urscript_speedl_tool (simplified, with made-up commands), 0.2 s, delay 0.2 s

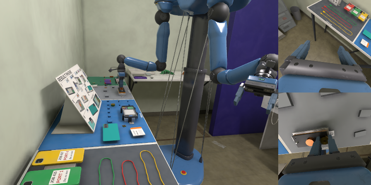R -135 387 1422, 0 100 0, -24 0 97, 25. L 423 215 602, -54 64 -54, -71 0 70, 94. Base. Camera 438, 1 29 96, 100 -4 0

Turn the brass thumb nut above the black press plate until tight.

right: speedl(in_tool([0.000, 0.000, 0.000, 0.00, 0.00, 0.00]), a=5)
right: rq_move(156)
left: speedl(in_tool([0.000, 0.000, 0.000, 0.00, 0.00, 0.00]), a=5)
left: rq_move(0)
set_base([0.000, 0.000, 0.00])
